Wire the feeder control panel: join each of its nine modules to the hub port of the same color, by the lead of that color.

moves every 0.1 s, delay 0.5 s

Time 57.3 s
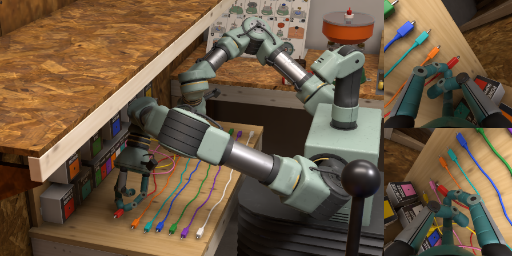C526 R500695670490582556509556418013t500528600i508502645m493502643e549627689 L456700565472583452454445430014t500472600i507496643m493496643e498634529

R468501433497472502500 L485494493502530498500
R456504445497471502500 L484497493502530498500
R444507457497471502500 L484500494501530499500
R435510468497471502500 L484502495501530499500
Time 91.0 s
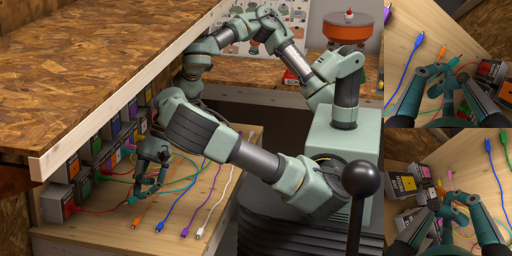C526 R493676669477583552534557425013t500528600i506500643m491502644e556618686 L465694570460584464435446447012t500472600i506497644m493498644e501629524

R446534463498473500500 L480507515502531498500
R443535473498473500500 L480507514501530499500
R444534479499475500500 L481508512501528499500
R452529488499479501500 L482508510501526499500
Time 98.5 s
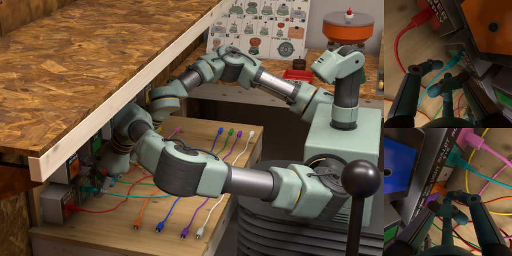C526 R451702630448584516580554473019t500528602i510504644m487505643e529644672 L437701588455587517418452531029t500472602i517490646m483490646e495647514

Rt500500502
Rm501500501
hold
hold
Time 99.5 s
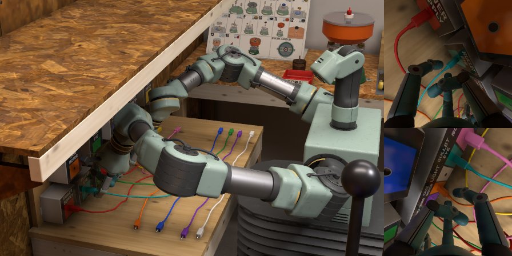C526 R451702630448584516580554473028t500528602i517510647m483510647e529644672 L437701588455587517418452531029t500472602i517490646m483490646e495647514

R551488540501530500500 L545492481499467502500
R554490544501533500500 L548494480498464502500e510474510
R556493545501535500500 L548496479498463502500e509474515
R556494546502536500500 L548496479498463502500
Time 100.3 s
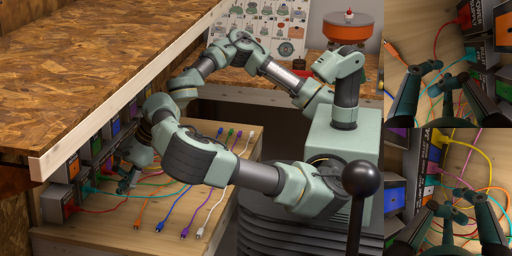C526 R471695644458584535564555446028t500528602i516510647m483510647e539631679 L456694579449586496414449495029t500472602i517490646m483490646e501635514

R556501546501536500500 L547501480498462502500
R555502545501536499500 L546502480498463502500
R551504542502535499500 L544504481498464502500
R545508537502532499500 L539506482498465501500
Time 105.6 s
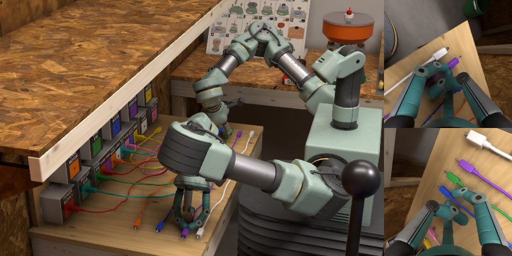C526 R522708689518581556476559423018t500528602i510506644m490507644e556636705 L496708553486581443480442421013t500472600i507497643m493497643e497639520

Ri490497495
Rm510496495
hold
hold
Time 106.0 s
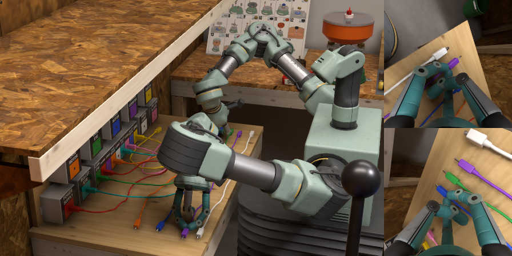C526 R522708690517581556476559423013t500528602i508501643m492502643e556636705 L496708553486581443480442421013t500472600i507497643m493497643e497639520

hold
hold
R501494499500498500500 L501493500500502500500
R500488499500495500500 L501486501500505500500
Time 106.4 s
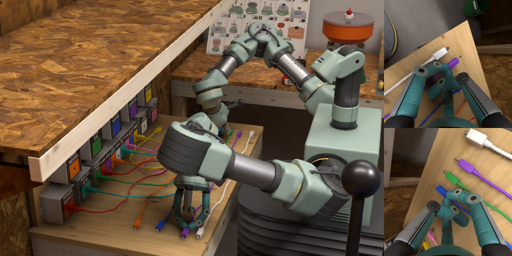C526 R522708690517581556476559423012t500528600i507500643m493500643e556636705 L496708553486581443480442421013t500472600i507497643m493497643e497639520

R498478497500490500500 L500474505500511500500
R494469496499485500500 L496464509501517499500
R486461494499479499500 L489456517501524498500
R479457492499473499500 L482451524501530498500
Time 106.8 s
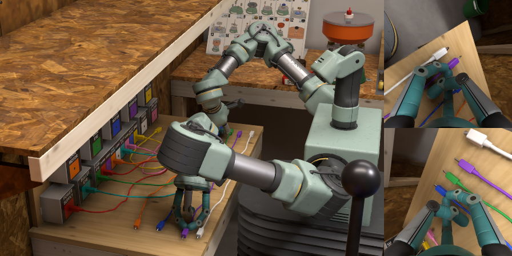C526 R522708690517581556476559422012t500528600i507500643m493500643e556635705 L496708553486581443480442421013t500472600i507497643m493497643e497639520

R471455491499469499500 L476449530501535498500
R466455490499466500500 L472450536501537498500
R463457487499465500500 L470456543502537498500
R459460482499465500500 L469465552501536498500
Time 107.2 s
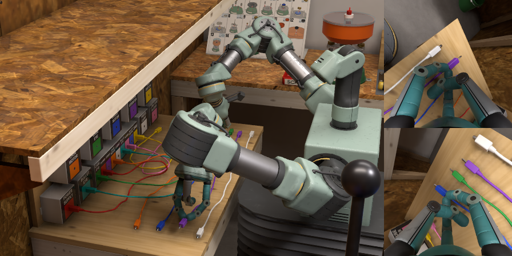C526 R520700689509581557488558419012t500528600i507499643m493500643e560629704 L495698555478582447467443425013t500472600i507497643m493497643e502630519

R455469474499465500500 L468477559501535499500
R451480467499466499500 L466489565501534499500
R450498462499466499500 L466503567502534499500
R451513461498467500500 L467516566502534498500
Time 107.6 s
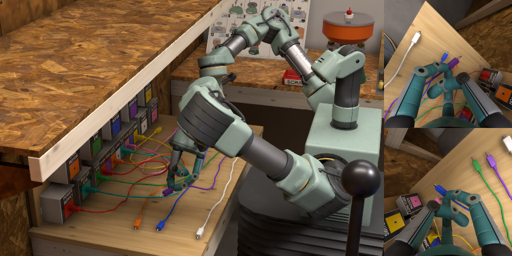C526 R509685685489582556519557420012t500528600i507499643m493500643e565622700 L486682567462583461438445444013t500472600i507497643m493497643e509620521

R455530463498466500500 L469529563502534498500
R459541467498467500500 L471538558502534498500
R465546474499469500500 L473544551502532499500
R469545480498472500500 L475545544502530499500
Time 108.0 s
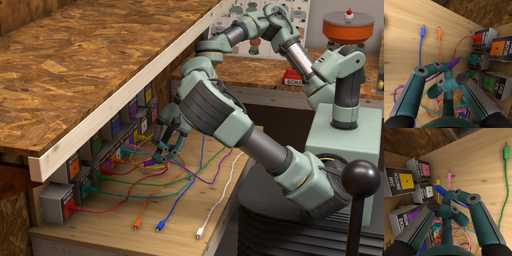C526 R492678676470583547549555433012t500528600i507499643m493500643e561621696 L474677588451585479420447471013t500472600i507497643m493497643e507620531

R474536489499477501500 L476539532502525499500
R478526497499482501500 L478529522502520499500
R483516501499488501500 L482519512501513499500
R489509502499492500500e497511504 L488511506501508500500
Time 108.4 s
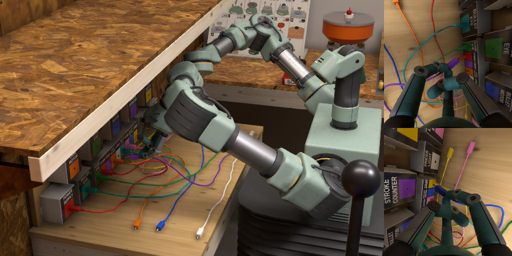C526 R477689664456584531571554454012t500528600i507499643m493500643e551630696 L464688608450586499414450503013t500472600i507497643m493497643e499631539

R494504502 L494506503
hold
hold
L500499499
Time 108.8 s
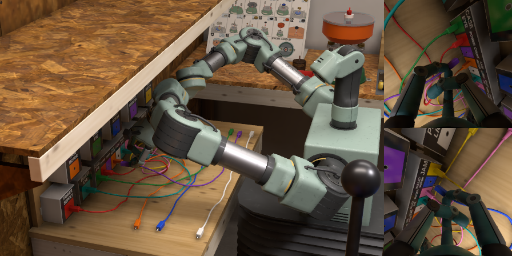C526 R469700661450584519579554471012t500528600i507499643m493500643e547640699 L456699618452587513416451523013t500472600i507497643m493497643e493641541

hold
hold
hold
hold
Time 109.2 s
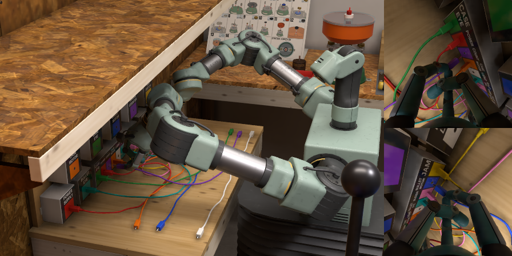C526 R467701662449585517580553474012t500528600i507499643m493500643e547641700 L454701619453587514417450526013t500472600i507497643m493497643e492643541

hold
hold
hold
hold
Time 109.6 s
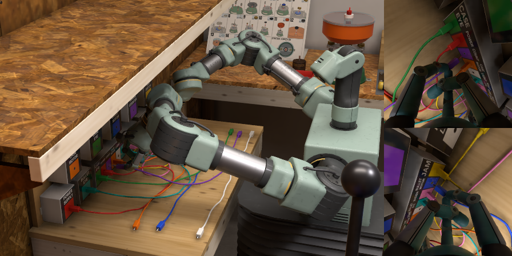C526 R467701662449585517580553474012t500528600i507499643m493500643e547641700 L454701619453587515417450526013t500472600i507497643m493497643e492643541

R497501499 L497500502501500501500
R494504499 L493501503501500502500
R492506499 L492503505
R493506498 L494503504
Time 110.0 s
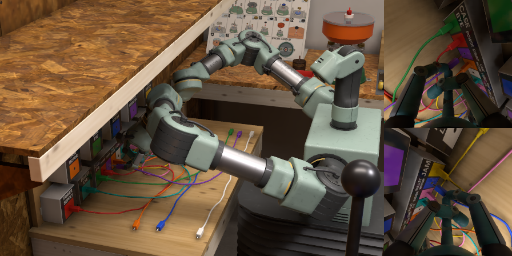C526 R467701662450585517580553473012t500528600i507499643m493500643e547641700 L454701619453587515417450526013t500472600i507497643m493497643e492643541

R496504498 L497503504
R497503497 L499502503
R498501499 L499502502
R497500500 L498500501
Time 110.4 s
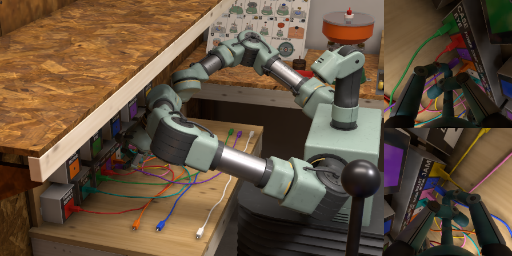C526 R465703662450585517580553473012t500528600i507499643m493500643e546642699 L452701620451586515418449525013t500472600i507497643m493497643e492644541

R497497501 L497498501
R497495501 L497496501
R498493501 L497496500
R498492501 L498497500
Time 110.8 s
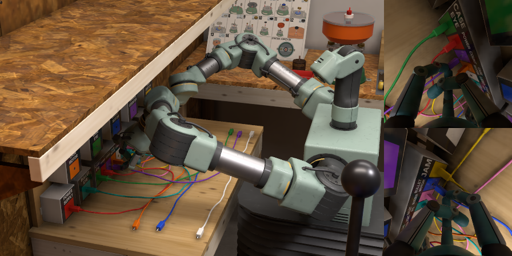C526 R464704661450585517580553473012t500528600i507499643m493500643e545643698 L451703621451586515418449525013t500472600i507497643m493497643e491645543

hold
Rt500500501m509496495
Ri491496494
R499498501t500500501
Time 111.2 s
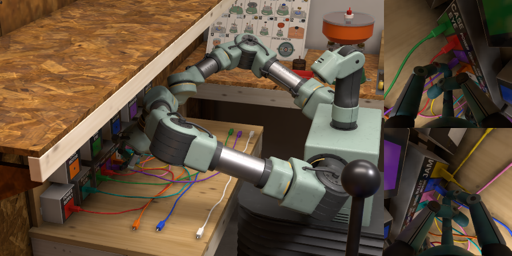C526 R463704661450585517581553473012t500528600i507501643m493501643e544643698 L450702621451586515418449525014t500472600i507496643m493496643e491645543

hold
hold
R497498502 L497499500
R495497504 L494499501
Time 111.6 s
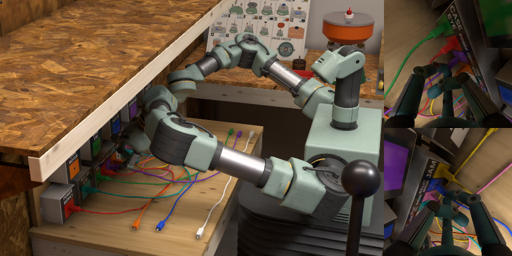C526 R463702661450585517581553473012t500528601i507501643m493501643e545642698 L450702621451586515418449525014t500472600i507496643m493495643e491645543

R492497505 L490499502
R489497506 L487498503
R488498506 L486498503
R487498506 L485498503t500500502
R487498506 L485498503i492507495m509508494
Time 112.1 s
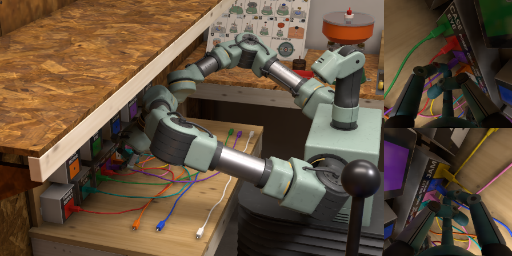C526 R463702661450585517581553473012t500528601i507501643m493501644e544642698 L450702621451586515418449525014t500472600i507495643m493495643e491645543

R489499505t500500501 L487499502
R494499504 L493499500t500500499i492507495m509508494
R498501502 L498501499t500500498m509509494
R504502500 L503502498
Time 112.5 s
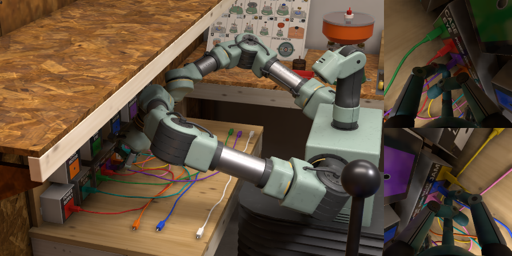C526 R461702662450585516581552473014t500528601i508504644m494505644e544643697 L448702622452586515417450526019t500472600i507491644m493490644e491646545

R508502498t500500498 L508503497
R507501498 L507502498
hold
R503498500
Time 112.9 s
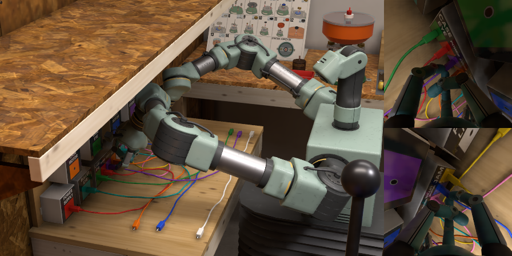C526 R460701663450585516581552473016t500528602i508506645m493507645e543643697 L446701622452587515417450526020t500472601i507489644m492489644e491646545

L502498499
Rt500500501i490497494
Rt500500502i489496494
Ri488495493
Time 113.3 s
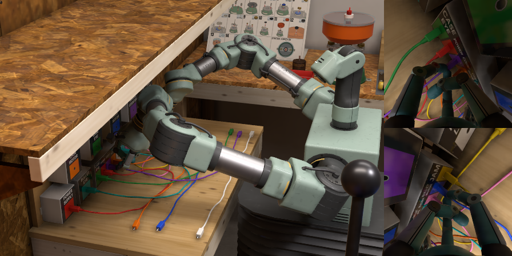C526 R461703662450585517581553473012t500528601i508500643m493500643e544643698 L448702622451586515418449525014t500472600i507496643m493495643e491646544

Li509495501m492495501
Li508495499m492495499
Rt500500498m511499495 Li508495499
Lt500500501i508495502m491495502
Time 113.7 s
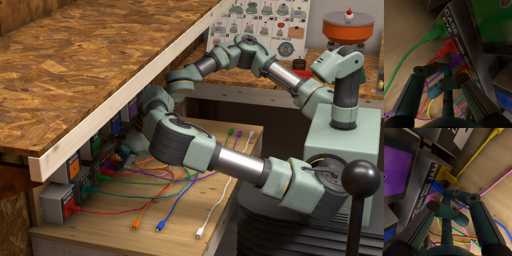C526 R462703662450585517580553474012t500528601i507499643m493499643e544643698 L448702622451586515418449525013t500472600i507497643m493496643e491646544

Li504497504m496497504
Lt500500502i501499504m499499504
hold
hold
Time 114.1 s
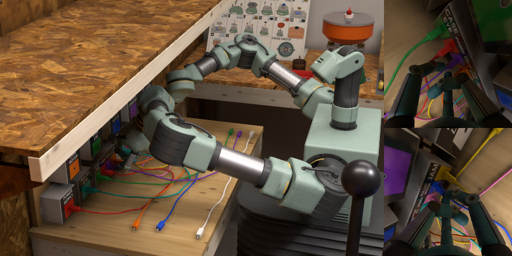C526 R462702662450585517580553473012t500528602i506498643m492499644e544643698 L448702622451586515418449525024t500472600i514492642m486492642e491646544

hold
hold
hold
hold
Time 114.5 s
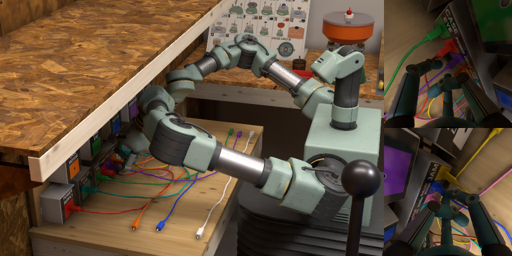C526 R462702662450585517580553473012t500528600i507498643m492499644e544643698 L448702622451586515418449525030t500472602i518490646m482490646e491646544

hold
hold
hold
hold
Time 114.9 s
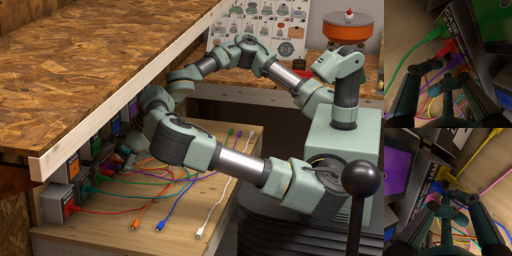C526 R462702662450585517580553473012t500528600i507498643m492499644e544643698 L448702622451586515418449525029t500472602i517490646m483490646e491646544

Ri498500500m501501500
Rt500500501i509505500m492505499
Rt500500502i508505500
Ri508505500m492505500
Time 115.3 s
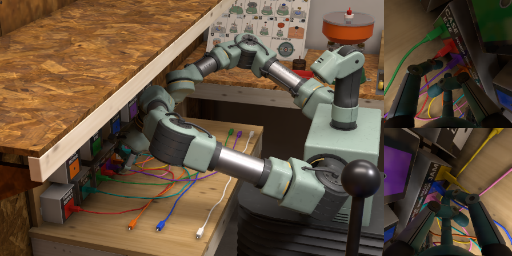C526 R462702662450585517580553473012t500528600i507498643m492499644e544643698 L448702622451586515418449525029t500472602i517490646m483490646e491646544

Ri508507503m493507503
Ri504506503m497506503
Rt500500498m499504503
Ri499502502m501502502
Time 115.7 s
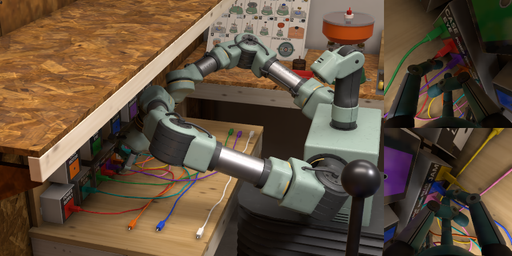C526 R462702662449585517580553473019t500528601i512501643m488502643e544643698 L448702622451586515418449525029t500472602i517490646m483490646e491646544

Ri499502501
hold
hold
Rt500500501
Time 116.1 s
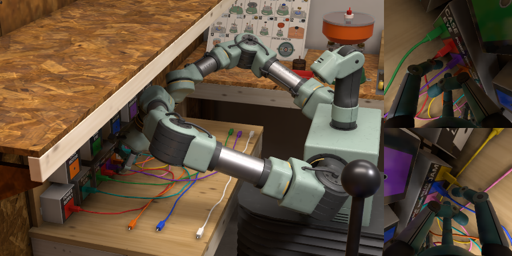C526 R462702662449585517580553473029t500528601i517508646m482509646e544643698 L448702622451586515418449525029t500472602i517490646m483490646e491646544

Rt500500502
R500499499
hold
hold
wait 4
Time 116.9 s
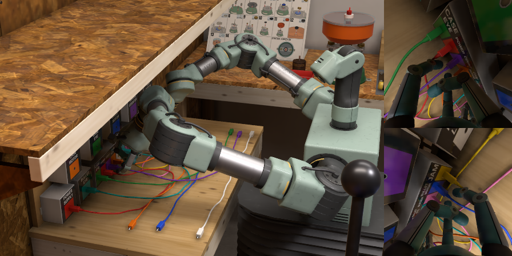C526 R462702662450585517580553473028t500528602i517509647m483509647e544643698 L448702622451586515418449525029t500472602i517490646m483490646e491646544

R503494499 L503495499
R506490498500501500500 L506491497500498500500
R511485500500506500500 L515485489500494500500
R515483503501512500500 L524481480500488501500
R519484508501521501500 L536482466499479501500
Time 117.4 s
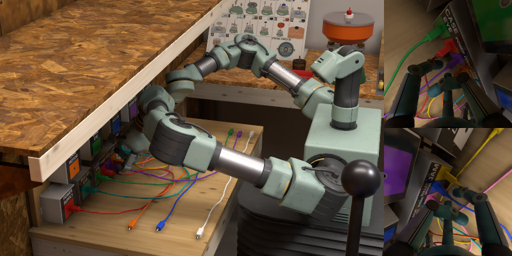C526 R462702662450585517580553473028t500528602i517509647m483509647e544643698 L448702622451586515418449525029t500472602i517490646m483490646e491646544

R522487512502529501500 L544485456499470502500
R523490515502535501500 L550489448499464502500
R523492516502538501500 L552491445499462502500
R523492518502539501500 L553494443498461501500
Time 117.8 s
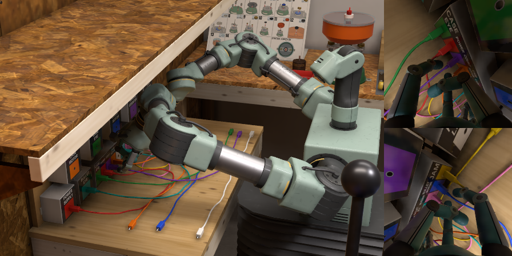C526 R464700662450585518580553471028t500528602i517510647m483509647e546640697 L450700620451586514417449522029t500472602i517490646m483490646e492642542

R522493519501540501500 L553496442498460501500
R519495521501540500500 L554498442498460501500
R515498523501539500500 L554499442498460502500
R511500525502539500500 L553500443498460502500
